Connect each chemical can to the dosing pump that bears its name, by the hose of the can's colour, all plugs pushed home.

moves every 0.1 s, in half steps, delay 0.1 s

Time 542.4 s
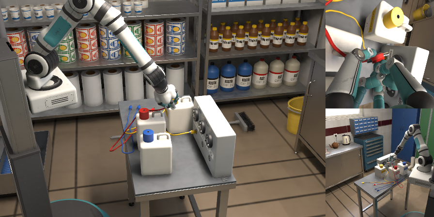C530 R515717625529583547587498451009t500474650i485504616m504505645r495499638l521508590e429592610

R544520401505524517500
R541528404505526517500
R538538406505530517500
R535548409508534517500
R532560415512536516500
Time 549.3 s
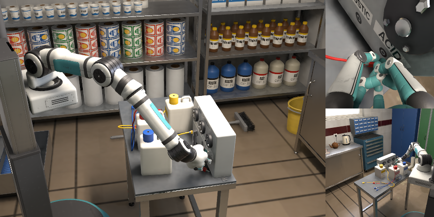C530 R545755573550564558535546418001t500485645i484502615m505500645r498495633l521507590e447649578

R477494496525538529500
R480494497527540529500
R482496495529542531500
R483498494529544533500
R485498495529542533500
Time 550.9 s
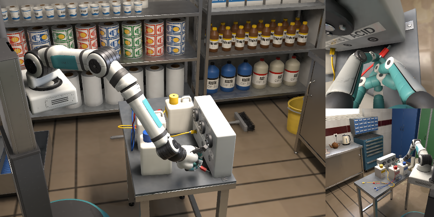C530 R538756571554567551442574464001t500484646i484502615m506502645r498496633l521507590e445640577

Rm504511502
Rt500497500m506510501r491516507
Rm506509500r492512505
Rm506509500r494509503
Rt500499500
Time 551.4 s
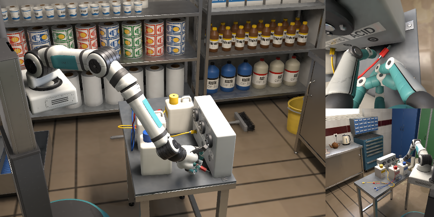C530 R538756571554567551443574464031t500475646i485503616m513517647r486519646l521508590e445640577

Rm503504500
hold
hold
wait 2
R497506511491498503500
R494514522481496506500
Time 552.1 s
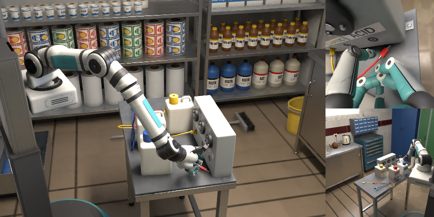C530 R538756571553567551442573464036t500474646i485503616m516521647r485521647l521508590e445640577

R492516529476494509500
R492516527477494508500
R501518521486498505500
R508522514
R511520512500500500500
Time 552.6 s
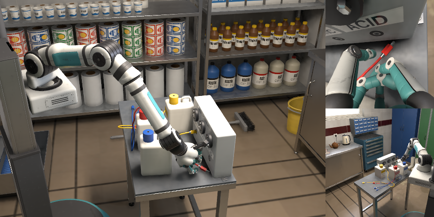C530 R537762577547578541440562450036t500474646i485503616m516521647r485521647l521508590e448636583

R510516510
hold
R498500504
hold
hold
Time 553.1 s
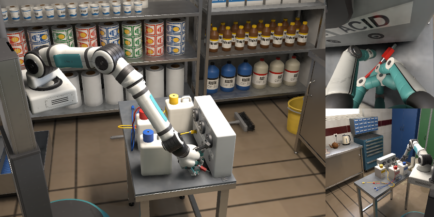C530 R539765579547578541440562450036t500474646i485503616m516521647r485521647l521508590e449640584

R499498501
hold
R500498503
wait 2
R497498500
Rt500509500m494492500r506492500
Rt500519499m493490499r507490499
Rt500520498m492490499r508489499
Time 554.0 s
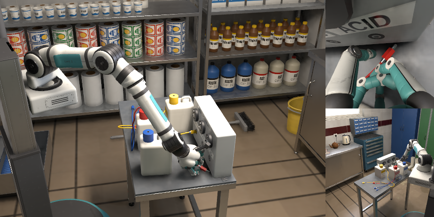C530 R540765579547578541440562450034t500475646i485503616m515520647r485520647l521508590e449640584

Rt500516497m491488496r509487496
Rm490487494r510487494
Rt500510495m491486493r509488493
Rt500517488m490485491
Rt500518489m490484489
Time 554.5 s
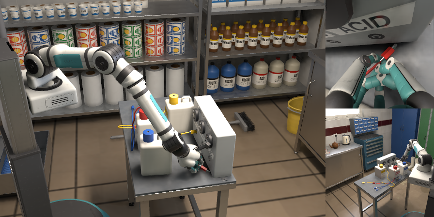C530 R540765579547578541440563450005t500490648i485503616m505508645r492508646l521508590e449640584

Rm489484488
Rt500519488
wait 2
R493484498497492497500
R487472495495484494500
R483474488492468488500
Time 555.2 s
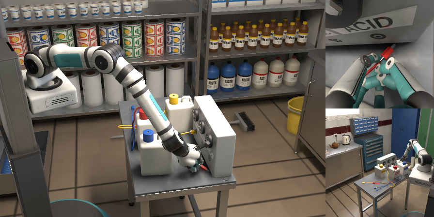C530 R539763578547578542443563447004t500490648i485503616m505508646r492508646l521508590e449639584

R482482484489452486500
R482482478486444480500
R482478481487440477500
R482480487488446476500
R486482497491456476500
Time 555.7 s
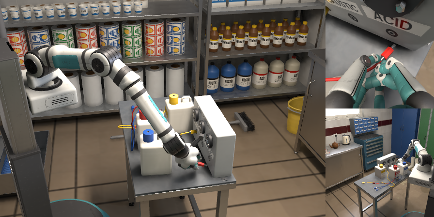C530 R535758574538576553485561423005t500491648i485503616m505509646r492508646l521508590e447640580

R493486504495468480500
R503488506498480486500
R501494504499490493500
hold
hold
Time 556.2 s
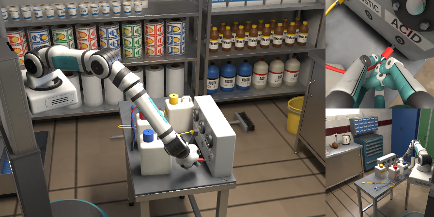C530 R534756575536573558510559420005t500491648i485503616m505509646r492508646l521508590e447642579

hold
hold
hold
hold
hold
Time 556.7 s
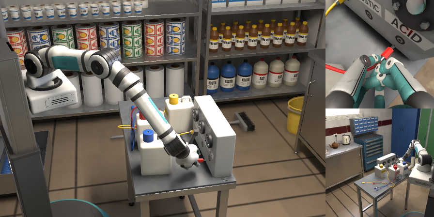C530 R534756575536573558510559420005t500491648i485503616m505509646r492508646l521508590e446642578

hold
hold
R503498503502504490500
R506498503503506480500
R506498503503506480500
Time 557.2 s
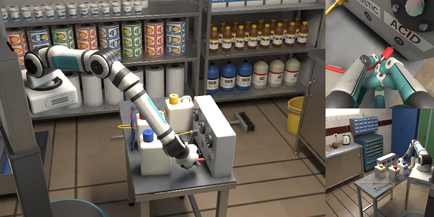C530 R535756575542570558512559420005t500491648i485503616m505509646r492508646l521508590e446641578

R506496503503506483500
R503498503502504490500
hold
hold
R503498503
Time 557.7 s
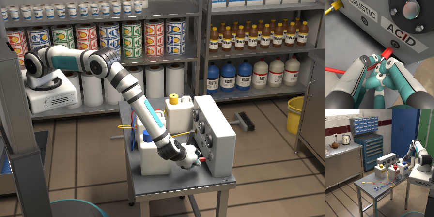C530 R536755575549565558514559421005t500491648i485503616m505509646r492508646l521508590e446641577

R507498504
R510498505
R511496503
R513496502
R516496502
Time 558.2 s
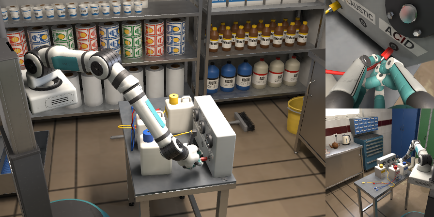C530 R539756576549566558514559421005t500491648i485503616m505509646r492508646l521508590e446643578

R517496503
R513498505
hold
hold
hold
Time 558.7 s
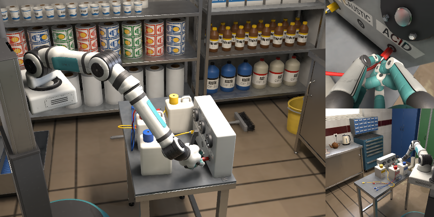C530 R540756576549566558514559421005t500491648i485503616m505509646r492508646l521508590e447644579

hold
hold
hold
Rt500509493
Rt500512490
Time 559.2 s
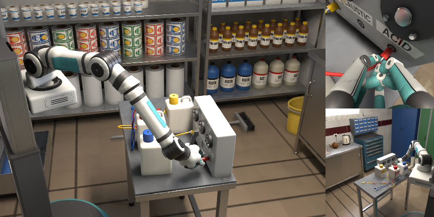C530 R540756576549566558514559421005t500491648i485503616m505509646r492508646l521508590e447644579

Rt500515489
Rt500521485
R510496505t500527481
R515496505t500531478
R520496506
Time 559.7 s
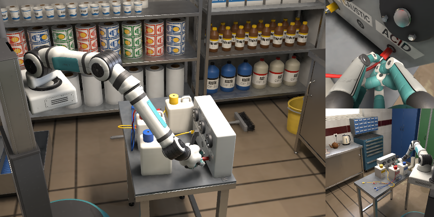C530 R541756576549566558514559421004t500489647i485503616m504508645r492506645l521508590e447644579

R524496508
R524494508
R522494506
R515496505t500509493
R499498501
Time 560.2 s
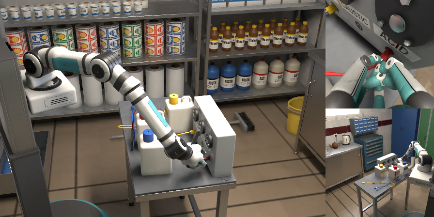C530 R542755577548566558514559421005t500492647i485503616m502510646r491508646l521508590e448646579

R492498500
Rt500515489
Rt500520486
Rt500525482
hold
Rt500493499m507509501r496511501
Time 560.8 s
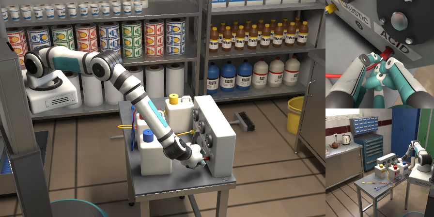C530 R542756576549565558514559421004t500490647i485503616m502508645r491507646l521508590e447644579

Rt500479503m508508501r496511500
Rm509507501r496511501
Rt500480502m508508500r495509501
Rt500492499m508509500
Rt500502497m505507501
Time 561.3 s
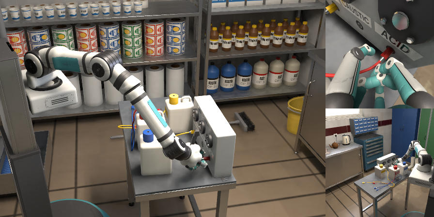C530 R541755576549565558514559421034t500468649i485503616m511516645r486519646l521508590e447644579

Rt500508496
Rt500510495m501501501
Rt500502499
hold
hold
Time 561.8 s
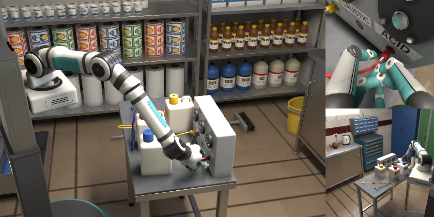C530 R541756576549565558514559421037t500474646i485503616m515522646r484521647l521508590e447644579

R483478491499494499500
R469454485496486496500
R462426497489468491500
R461412523485452490500
R466410554482446490500
R471418580479448489500
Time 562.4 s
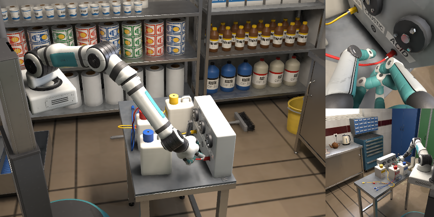C530 R533740578537568563539550423037t500473646i485503616m515522646r484521647l521508590e444629581

R474430598480454491500
R474442607482458492500
R471454609483462491500
R467460611486466491500
R461466611486470491500
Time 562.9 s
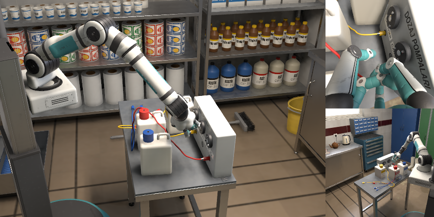C530 R526725602520576562568534436037t500473646i485503616m515522646r484521647l521508590e442612594

R457472609486472491500
R450478607486474491500
R443484606489474491500
R437490603489474491500
R435498600488476490500
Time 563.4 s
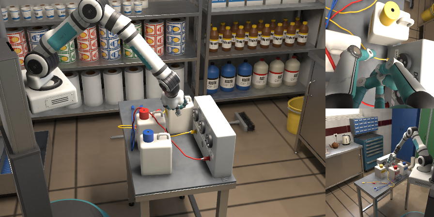C530 R512719633511583555587519454037t500473646i485503616m515522646r484521647l521508590e433594614

R432506597488478490500
R429516594489478491500
R429526591489480491500
R429534588489480491500
R434540587489482491500
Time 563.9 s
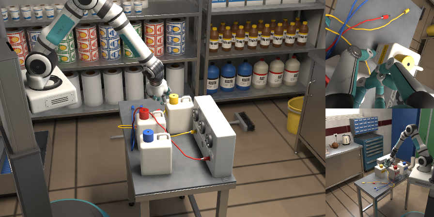C530 R494724659509588547596506471037t500473646i485503616m515522646r484521647l521508590e426588628

R438548589489482494500
R443552589490482495500
R446554589490484495500
R449554589490484495500
R449554589492482497500
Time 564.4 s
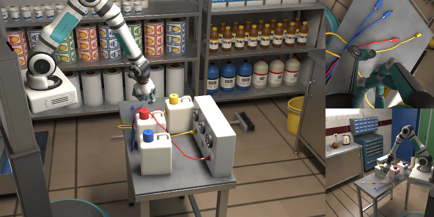C530 R480736681507591540599499485037t500473646i485503616m515522646r484521647l521508590e427590641

R448556587492482497500
R448558582492484497500
R450558569493488498500
R457554557494490497500
R469546537496492498500
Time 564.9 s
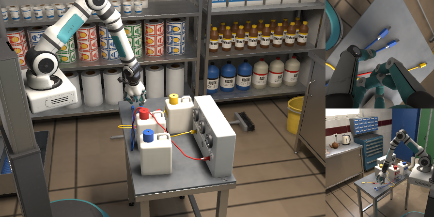C530 R466753704504595532600495501037t500473646i485503616m515522646r484521647l521508590e429600661

R481536518499494499500
R493520504
hold
R500498497
hold
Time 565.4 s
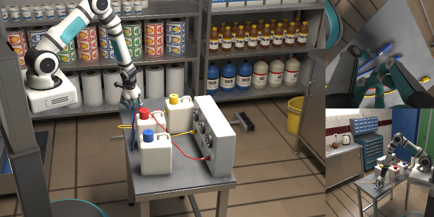C530 R461761709504595531600494505037t500473646i485503616m515522646r484521647l521508590e429606668

Rt500504500m498496500r506492500
hold
hold
hold
hold
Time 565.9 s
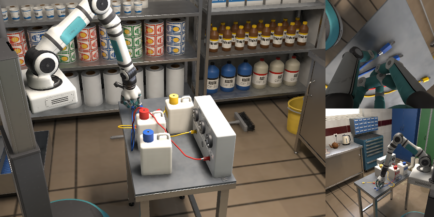C530 R461761709504595531600494505025t500477646i485503616m513518646r490513647l521508590e429606668

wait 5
Rt500501500
hold
R499500496
hold
hold
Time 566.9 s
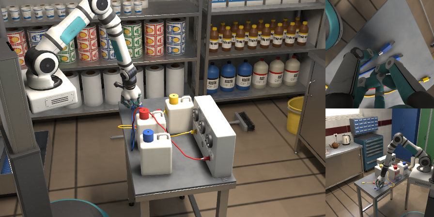C530 R461761709504595531600494505024t500478646i485503616m513518646r490513647l521508590e430606668

R500498497
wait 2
R497508500
R497516503501500501500
R498522504
R500522503
